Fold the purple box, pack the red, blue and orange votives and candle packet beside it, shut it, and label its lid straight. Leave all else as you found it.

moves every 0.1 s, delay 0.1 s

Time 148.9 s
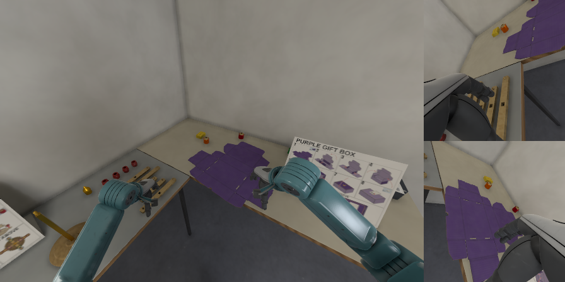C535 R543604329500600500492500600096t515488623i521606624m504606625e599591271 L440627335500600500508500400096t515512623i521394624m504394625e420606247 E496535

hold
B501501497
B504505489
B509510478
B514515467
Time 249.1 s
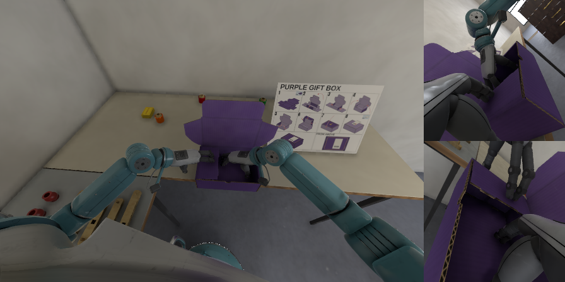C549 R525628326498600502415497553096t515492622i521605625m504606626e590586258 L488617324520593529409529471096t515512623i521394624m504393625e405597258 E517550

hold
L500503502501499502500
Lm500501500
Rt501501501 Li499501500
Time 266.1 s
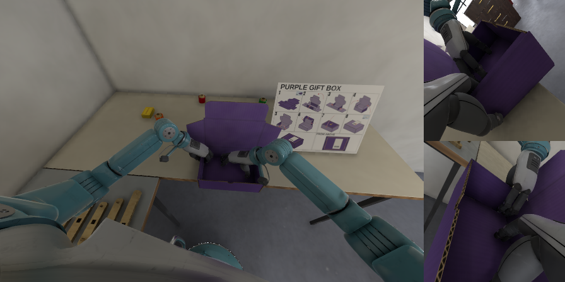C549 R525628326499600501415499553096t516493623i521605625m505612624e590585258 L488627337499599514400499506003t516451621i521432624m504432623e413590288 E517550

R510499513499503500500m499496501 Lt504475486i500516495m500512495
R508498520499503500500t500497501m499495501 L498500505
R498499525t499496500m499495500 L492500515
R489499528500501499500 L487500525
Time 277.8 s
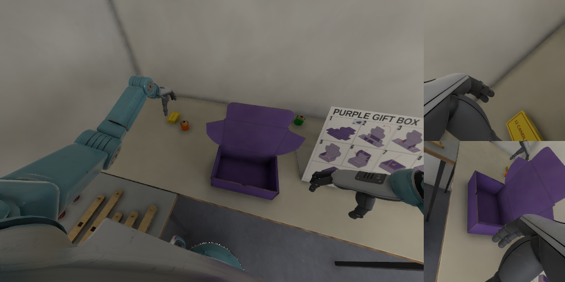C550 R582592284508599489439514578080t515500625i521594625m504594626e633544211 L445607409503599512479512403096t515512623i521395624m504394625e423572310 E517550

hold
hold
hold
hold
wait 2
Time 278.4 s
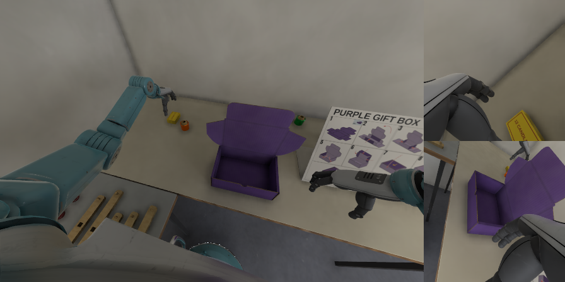C549 R582592284508599489439514578080t515500625i521594625m504594626e633544211 L445607409503599512479512403096t515512623i521395624m504394625e423572311 E517550

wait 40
L500516501500502500500t500492501i500508501m500504500
L500531502500504500500t500490501i500510501m500506500
L501536502t500491501m500506500
L500531502500502500500t500493500i500507500m500506500
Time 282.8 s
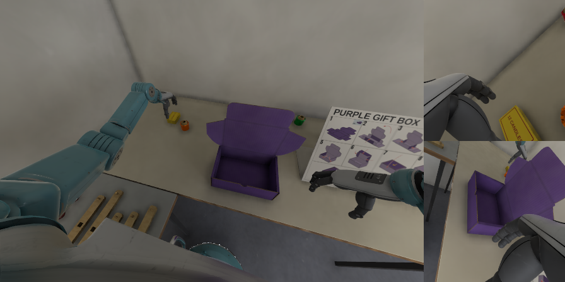C550 R582592284508599489439514578080t515500625i521594625m504594626e633544211 L445617410503599512476512404087t515503624i521404625m504399625e425573310 E517550

L500528502t500493500i500507500m500506500
L501525502t500494500i500507500m500506500
L501516501t500493500i500507500m500506500
Lt500498500i500502500m500506500
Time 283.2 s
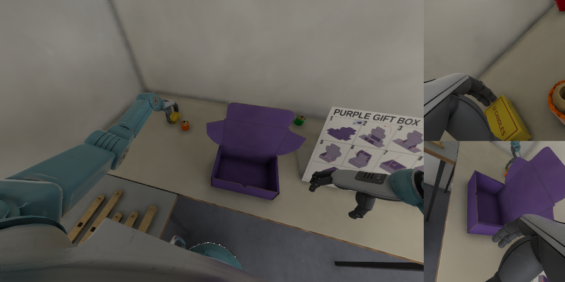C550 R582592284508599489439514578080t515500625i521594625m504594626e633544211 L445627410503599512475512404075t515498624i521410625m504406625e428573311 E517550

Lm500506500
Lm500505501
Lm500505501
Lt500494501i500505501m500501500
Lt500489501i500507501m500501500
Lt501485500i500509500m500502499
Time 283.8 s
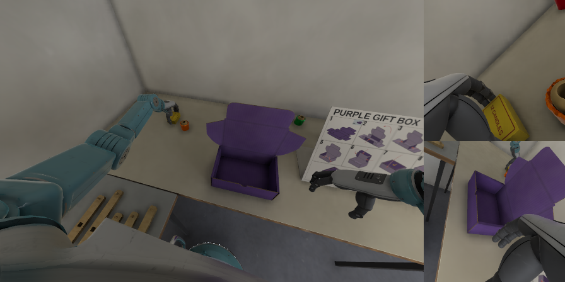C549 R582592284508599489439514578080t515500625i521594625m504594626e633544211 L445627411503599512475512404071t515497624i521411625m504410625e428573312 E517550

hold
Lt501487500m500504500
hold
L500494500
L500483500
L501474494
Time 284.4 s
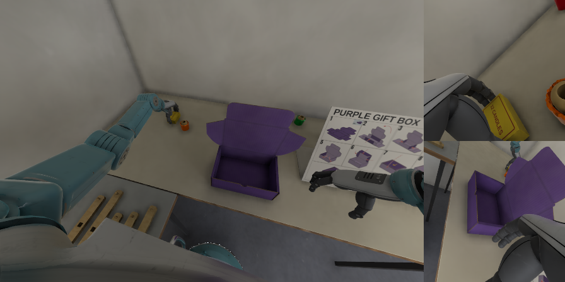C550 R582592284508599489439514578080t515500625i521594625m504594626e633544211 L445624410503599512475512404071t515497624i521411625m504410625e427574311 E517550

L503473481
L505476466
L509480454500499500500
L511483448
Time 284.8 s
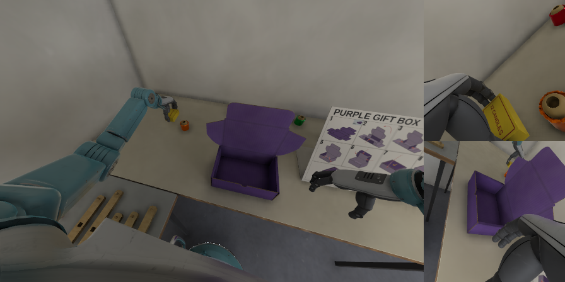C550 R582592284508599489439514578080t515500625i521594625m504594626e633544211 L447614398503599512476513404071t515497624i521411625m504410625e417581301 E517550

L513485446
L515486446
L517487447
L520488448499499500500
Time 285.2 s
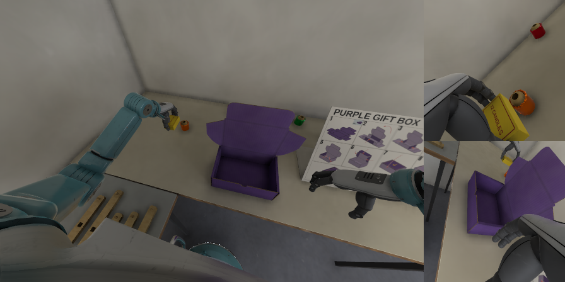C549 R582592284508599489439514578080t515500625i521594625m504594626e633544211 L454608375503599513476513404071t515497624i521411625m504410625e409587289 E517550

L522488449
L526490449
L529492451499499499500
L532493453
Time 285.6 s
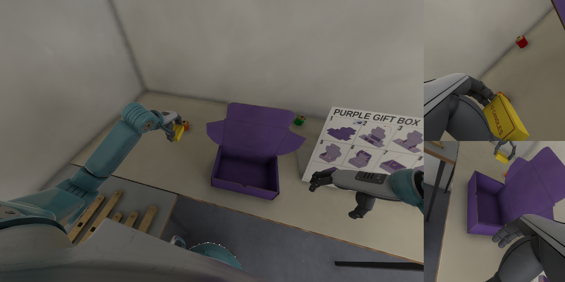C549 R582592284508599489439514578080t515500625i521594625m504594626e633544211 L464604354503599513478513403071t515497624i521411625m504410625e409592281 E517550

L536495456
L540496459
L543498463
L546500468499499500500
